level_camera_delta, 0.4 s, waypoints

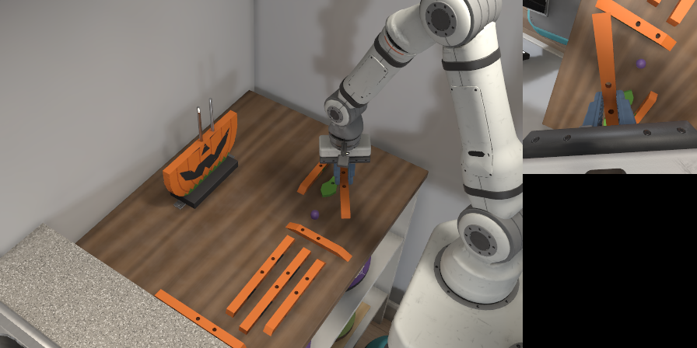R 195 1056 980, 8 100 0, -100 8 5, 19. Base. Camera 1168, 0 73 68, 100 0 0

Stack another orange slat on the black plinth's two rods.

R435453524500426500490
